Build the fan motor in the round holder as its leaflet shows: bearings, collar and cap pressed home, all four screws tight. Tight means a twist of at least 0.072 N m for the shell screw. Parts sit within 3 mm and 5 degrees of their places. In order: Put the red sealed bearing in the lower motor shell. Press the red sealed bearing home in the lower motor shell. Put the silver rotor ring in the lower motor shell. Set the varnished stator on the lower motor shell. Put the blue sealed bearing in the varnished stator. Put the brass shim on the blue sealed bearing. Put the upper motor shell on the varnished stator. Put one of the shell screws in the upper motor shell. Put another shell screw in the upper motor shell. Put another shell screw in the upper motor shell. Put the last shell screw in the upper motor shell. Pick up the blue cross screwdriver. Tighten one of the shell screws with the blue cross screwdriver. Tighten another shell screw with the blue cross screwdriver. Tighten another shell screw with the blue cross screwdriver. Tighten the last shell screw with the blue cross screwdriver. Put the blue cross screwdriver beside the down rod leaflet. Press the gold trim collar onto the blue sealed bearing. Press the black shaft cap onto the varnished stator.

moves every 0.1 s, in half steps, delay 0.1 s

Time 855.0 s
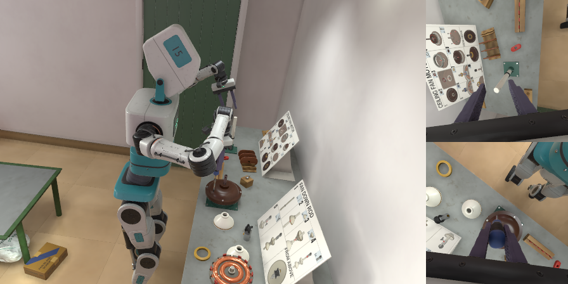C530 R525704549500600500450500587029e507653478 L545683675539591510408539503055e480661719

R478494532501386503500e514488522
R482494534501388503500e515488525
R487494536500388500500e521500530
R490496535500386500500e519492531
R494498532500386500500e514488526
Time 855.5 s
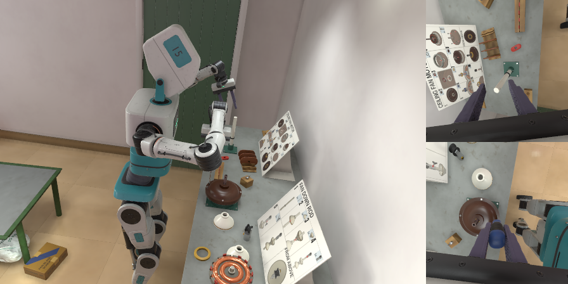C530 R520702559500600500400500497029e511651485 L545683675539591510408539503055e480661719

R497498530502386501500e516500527
R499500526502386501500e511496523
R501500521500386500500e510498520
R500498513501388498500e506496516
R500500509500394500500e502494505
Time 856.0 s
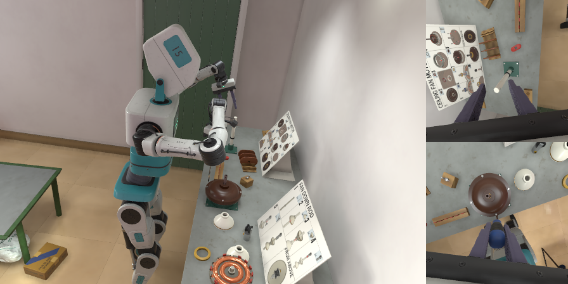C530 R520702566500600500455500411029e515650492 L545683675539591510408539503055e480661719

R500500504500434500500e500492504
R499500502500476500500
hold
hold
R498514499500494500500
